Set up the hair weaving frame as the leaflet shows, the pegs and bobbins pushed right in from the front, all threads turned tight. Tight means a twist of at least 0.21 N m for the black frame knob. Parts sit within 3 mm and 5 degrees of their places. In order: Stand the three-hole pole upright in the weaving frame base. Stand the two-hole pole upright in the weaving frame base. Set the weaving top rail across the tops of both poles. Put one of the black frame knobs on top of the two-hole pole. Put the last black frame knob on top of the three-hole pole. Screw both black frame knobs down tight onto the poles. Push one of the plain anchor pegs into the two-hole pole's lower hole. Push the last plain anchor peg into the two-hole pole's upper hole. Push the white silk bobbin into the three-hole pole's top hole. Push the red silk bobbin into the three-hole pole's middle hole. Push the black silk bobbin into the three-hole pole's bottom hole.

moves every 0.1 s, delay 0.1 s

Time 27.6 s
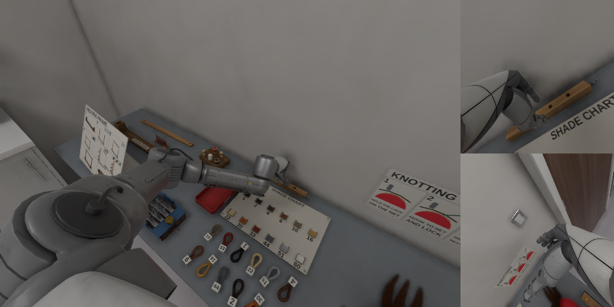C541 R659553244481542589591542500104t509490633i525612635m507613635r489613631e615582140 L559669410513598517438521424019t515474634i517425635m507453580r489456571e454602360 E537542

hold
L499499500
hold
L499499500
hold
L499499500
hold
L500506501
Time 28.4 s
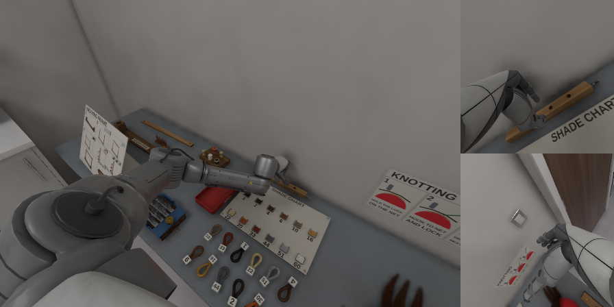C541 R659553244481542589591542500104t509490633i525612635m507613635r489613631e615582140 L559669411513598517438521424019t515474634i517425635m507453580r489456571e454602360 E537542

L501514503500499499500
L502518503
L501518503
L501516502
L500512502500500500500
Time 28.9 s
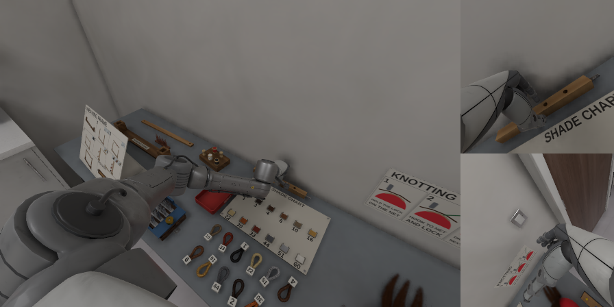C541 R659553244481542589591542500104t509490633i525612635m507613635r489613631e615582140 L560678412513598516439521423019t515474634i517425635m507453580r489456571e458606357 E537542

L500506500
hold
hold
L498500500t500498500i499502500
L499500501t501494500i500505500
Lt501491500i500508500
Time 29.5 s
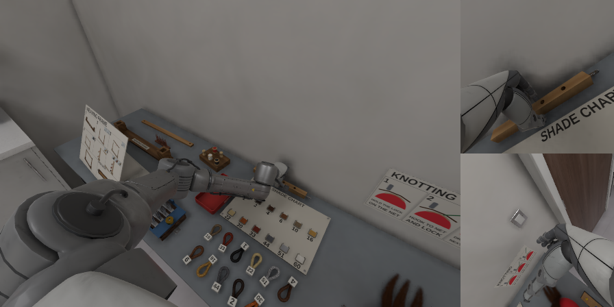C541 R659553244481542589591542500104t509490633i525612635m507613635r489613631e615582140 L561680412513598516439521423018t515473634i516426635m507453580r489456571e460608356 E537542

Lt500496500i500505500
Lt500501500i500501500
Lt501491497i502510497m500500499r500500499
Lt502480494i504520493m500500496r500500497
L499498500t503473490i505526489
Lt503474491i504525490m500500497r500500497
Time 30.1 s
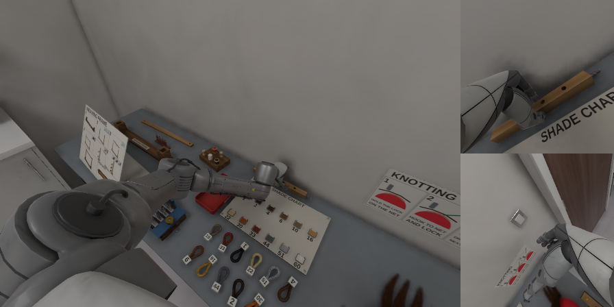C541 R659553244481542589591542500104t509490633i525612635m507613635r489613631e615582140 L561680413513598516439521423009t516468634i517431635m507453579r489456571e460608355 E537542

Lt502474490i501526489m500500497r500500497
Lt503474490m500500497r500500497
Lt503473490i502524491m500500497r500500497
L498498499t503473490m500500497r500499497
L497491498t503473490m500500497r500499497
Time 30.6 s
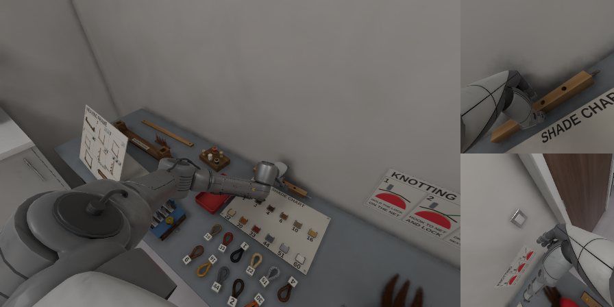C541 R659553244481542589591542500104t509490633i525612635m507613635r489613631e615582140 L561680413513598516439521423008t516467634i517433635m507452573r489456565e460608356 E537542

L496484496t503473490m500500497r500499497e493489507
L495479494t503473490m500500497
L494479494t503473490m500499497r500499498
L496486496t503473490
Lt503473490
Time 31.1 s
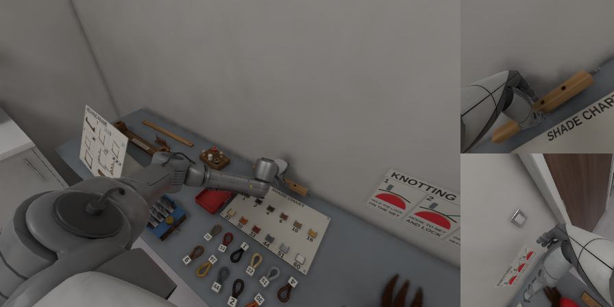C541 R659553244481542589591542500104t509490633i525612635m507613635r489613631e615582140 L559673411513598517439521423008t516467634i516433635m507452568r489454561e455604358 E537542

Lt503473490
Lt503473490
L497497499t503473490
L489486496498498500500t503473490
L480475495495496500500t503473490
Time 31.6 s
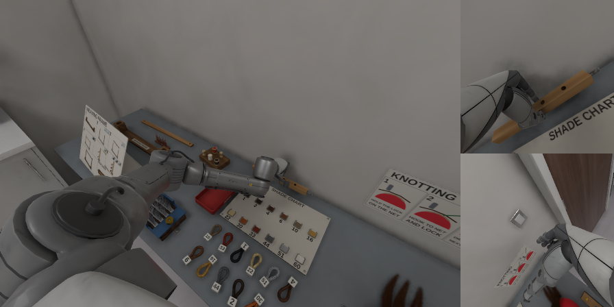C541 R659553244481542589591542500104t509490633i525612635m507613635r489613631e614582140 L559671410513598516439521423009t516467634i516433635m507451567r489454560e454603359 E537542

L468469503489491501500t503473490
L457468513483486501500t503473490e474463517
L451469520479485498500t503473490e469459515
L449470522478487494500t503473490e464460509
L448471522477489489500t503473490e462462504
